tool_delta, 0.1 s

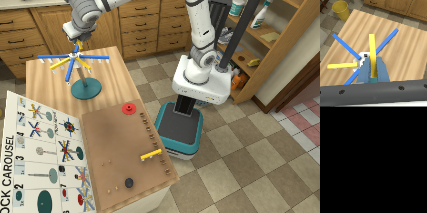R -319 427 657, -50 77 40, 63 0 78, 11. Base. Camera 1605, 7 80 60, 100 -9 0

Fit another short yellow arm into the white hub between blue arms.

R528490536500501500489 B500500500
